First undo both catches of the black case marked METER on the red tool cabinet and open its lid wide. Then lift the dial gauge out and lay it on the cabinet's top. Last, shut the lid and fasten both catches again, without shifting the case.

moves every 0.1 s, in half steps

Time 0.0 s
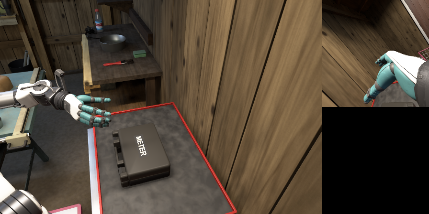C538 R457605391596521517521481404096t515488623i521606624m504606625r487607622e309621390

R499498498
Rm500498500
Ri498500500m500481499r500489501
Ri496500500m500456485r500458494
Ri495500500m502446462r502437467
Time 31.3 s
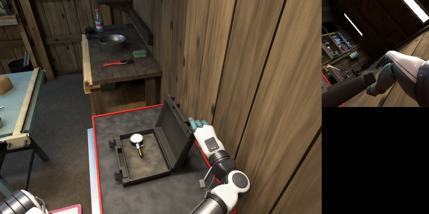C538 R530633397483536592462412527044t515505624i515585625m506543574r490540566e478642286

R524514503518510511500t501493500i500506500e508520506
R529520506516510512500t501494500i500505500e509518510
R534526508512512511500t501493500i500506500e511514515
R541536512506512513500t501495500i500505500e513504523
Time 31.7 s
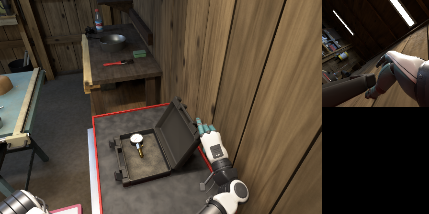C538 R538638399488522597472406518058t515495624i515593626m506543574r490540566e480646287

R541540512500510515500t501496500i500505500e513492529
R534546515492510509500e510478533
R526552517485510500500t502499500i500503500e507478531
R520554517482508495500t502501501e508488527
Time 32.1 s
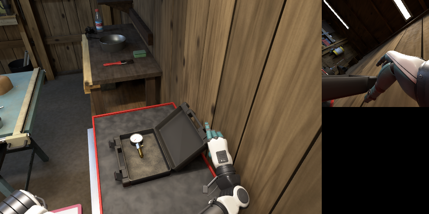C538 R546649403494526596479405524067t514489623i515598625m506543574r490540566e482642294

R517554516479506494500i500503500e508496520
R511556515479506492500t502503501e505496517
R504556513480506489500e503496511
R498548507484504490500t502504501e502500508
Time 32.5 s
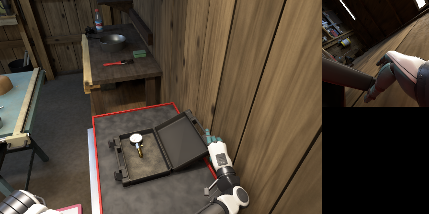C538 R549662406500540592475411539068t515489623i515600626m506543574r490540566e483642297

R497538503489502493500e504504505
R496530499493500496500e504506505
R496524493495500497500t501503501e502506501
R501510477t501504501e499504496
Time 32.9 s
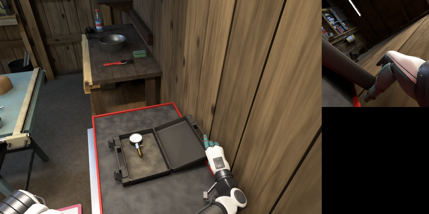C538 R549670407502545589472415544066t516490624i515600626m506543574r490540566e483643297

R507494462
R505476455t500501500
R493458458t499499500
R476436463t499498500
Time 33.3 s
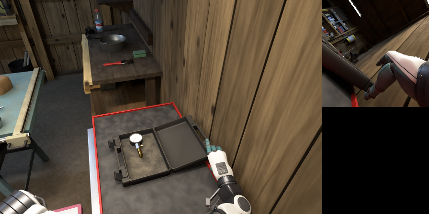C538 R550666399503546589472415545064t516493624i515600626m506543574r490540566e481640293

R464420471e467442473
R464426478e469444480
R472446483
R486472490
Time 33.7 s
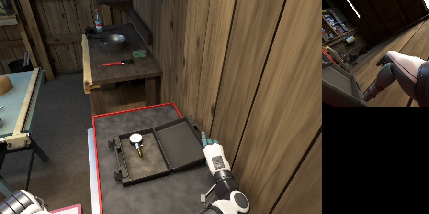C538 R543652394503546589472415545065t515492624i515600626m506543574r490540566e474629288

hold
hold
hold
Ri500502499
Ri501503499m500500504
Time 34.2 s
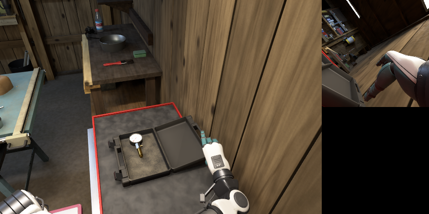C538 R543651394503546589472415545064t515492624i515599626m506543574r490540566e474628287

Rt500498499i504504499m499505522
Rt500497499i507507498m499528543
Rt500496499i507507498m500552543
Rm501554525
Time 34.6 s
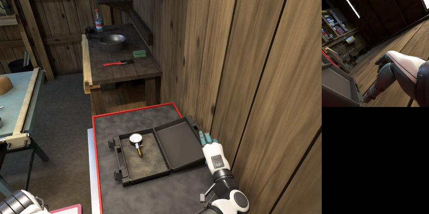C538 R543651394503546589472415545089t515488623i522602626m505582624r490540566e474628287

Rm501532506
Rm501515500
hold
R498496499
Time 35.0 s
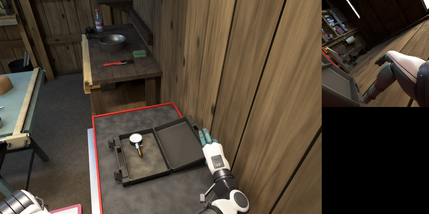C538 R543651394503546589472415545096t515488623i523602625m506606625r490540566e474628287

R489496503497504503500
R478498509494510508500t500501500i500503499
R463500515491516513500
R453502523489522518500i500502500m500499500
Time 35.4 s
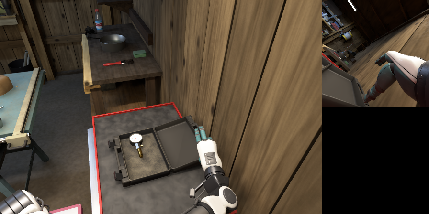C538 R537652397507551586482416551096t515489623i523604625m506606625r490540566e470624284

R447502525485524519500
R446502527484526522500t500501501m500498500e452442487
R446502527486526521500e456446493
R446502527485524519500t500502501i500499501
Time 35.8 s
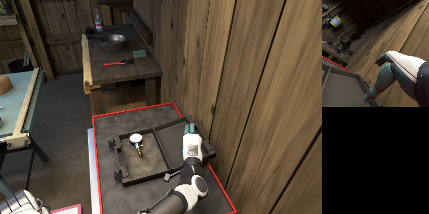C538 R526654403513562578506421561096t515489623i523604625m506604625r490540566e460612281

R446502527485526519500m500499500
R447502526486526521500m500499500
R453502523487522519500m500499500
R462500518488518514500e493502490
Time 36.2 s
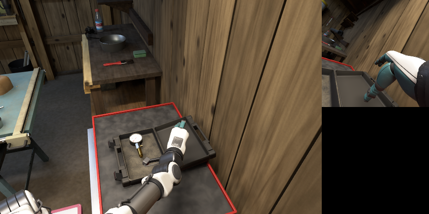C538 R516655408517572568529431566096t515491624i523601626m506603625r490540566e454608278

R462500518490516514500t500502500i501502499e481468514
R456500522488518516500t500506502i501500500m500498500r500500499
R451502525487522519500t500501500r500501500e430370601
R452502527487524519500i500502499r500500501e415368624
